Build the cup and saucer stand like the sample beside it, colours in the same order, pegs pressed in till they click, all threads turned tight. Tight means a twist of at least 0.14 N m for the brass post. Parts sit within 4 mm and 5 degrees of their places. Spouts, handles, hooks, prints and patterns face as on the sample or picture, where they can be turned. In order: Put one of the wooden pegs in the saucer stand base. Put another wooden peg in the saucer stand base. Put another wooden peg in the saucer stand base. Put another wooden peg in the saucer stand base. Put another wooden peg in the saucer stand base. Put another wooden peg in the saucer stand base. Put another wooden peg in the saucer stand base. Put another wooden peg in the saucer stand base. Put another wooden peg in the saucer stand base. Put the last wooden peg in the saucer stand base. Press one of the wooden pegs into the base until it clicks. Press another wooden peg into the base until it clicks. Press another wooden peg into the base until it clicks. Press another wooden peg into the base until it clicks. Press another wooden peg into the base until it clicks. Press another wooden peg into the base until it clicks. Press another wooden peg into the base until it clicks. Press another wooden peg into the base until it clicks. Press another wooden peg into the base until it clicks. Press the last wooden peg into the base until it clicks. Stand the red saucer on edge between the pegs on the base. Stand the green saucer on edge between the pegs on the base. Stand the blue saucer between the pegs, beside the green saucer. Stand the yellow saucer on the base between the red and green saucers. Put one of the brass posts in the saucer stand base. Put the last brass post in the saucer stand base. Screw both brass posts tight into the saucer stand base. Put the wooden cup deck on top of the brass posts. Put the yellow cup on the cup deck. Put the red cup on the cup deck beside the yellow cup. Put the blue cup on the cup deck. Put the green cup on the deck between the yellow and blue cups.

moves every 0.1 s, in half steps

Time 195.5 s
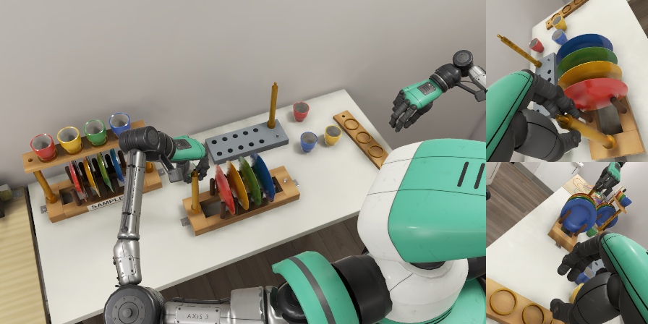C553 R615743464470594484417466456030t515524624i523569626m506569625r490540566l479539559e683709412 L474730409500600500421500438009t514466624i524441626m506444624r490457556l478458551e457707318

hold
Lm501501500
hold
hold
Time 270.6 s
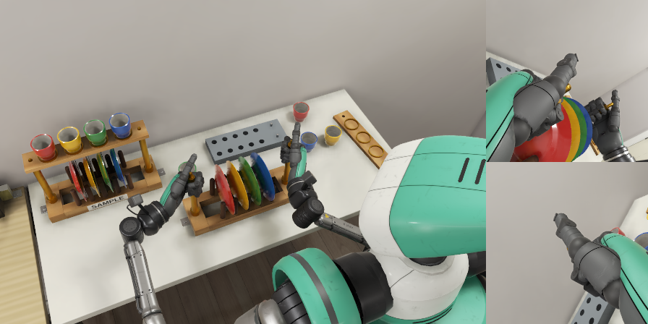C553 R523735441424499564564500576000t568595577i523546563m505546559r488546560l471546571e618770377 L485736408599499511511499401000t565404579i522457564m505455559r488456561l471452575e473744300

R489502471i500501497r500501498l500499498 L492496484502508504500m500499496l500501498
Rm500501497 L489496481502520504500r499499497
Rr500501498 L487496480502524504500l500501498
Ri500501497 L487496480502522504500i500499496r500499497
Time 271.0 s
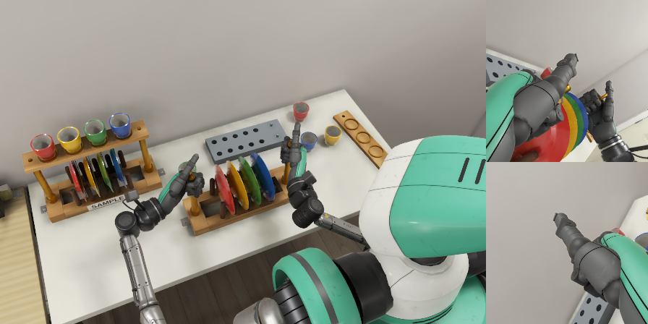C553 R523735441424499565565500576000t568595577i523546563m505546559r488546560l471545570e618770377 L485736407600499501501499400000t565404579i523457563m505455558r488456560l471453575e472744305

Rm500501497r500501498 L488496483502514504500l500501498
Lr500499497
Rl500499498 Lm500499497l500501498
Rr500501498 L488498486502498504500
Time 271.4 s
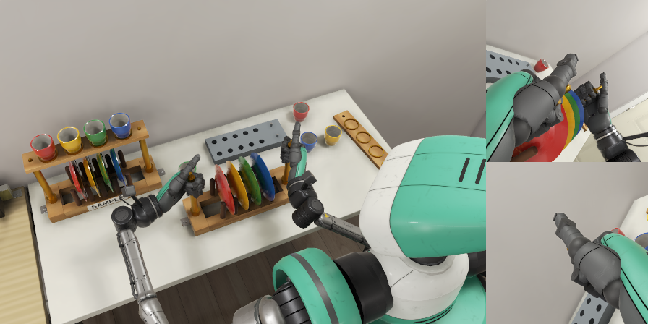C553 R523735442424499565565500576000t569595577i523545562m505546558r488545559l471545570e618770377 L485736406600499492492499400000t565404579i523457562m505456557r488457560l471454574e471744309

Ri500501497 Lr500499497
Rm500501497 Li500499496m500498497l500501498
Rt496501502 Li500499497m500499497
Ri500501509m500499510r500499509l500503504e480498493 L489498489i500498508m500501510r500500509l500498504
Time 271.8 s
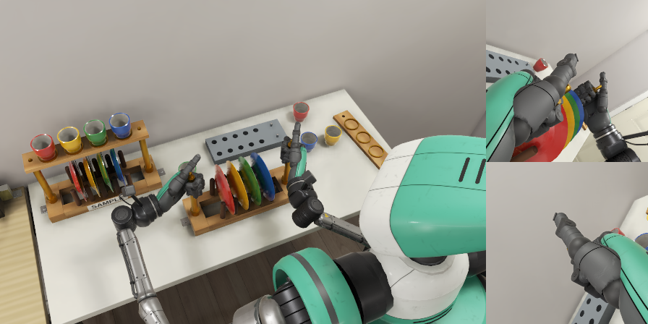C553 R523735442424499565565500576000t569595577i522545562m505546558r488545559l471544570e617770377 L485736406600499491491499400000t565404579i523458562m505456557r488457559l471455573e471744309

Ri500513531m500510536r500511534l499509513 Li499485531m500490536r500487534l499490511
Ri500532540m500534550r499528543l498518518e482496497 Li500466540m500466550r499468544l498482515
Rt497500503i501533530m500540540r499533533l497522516 Li501464531m500462540r499467533l498483511
Rt497500503i501527513m500530518r499525515l497517508 Li501476513m500472518r499478513l498488506
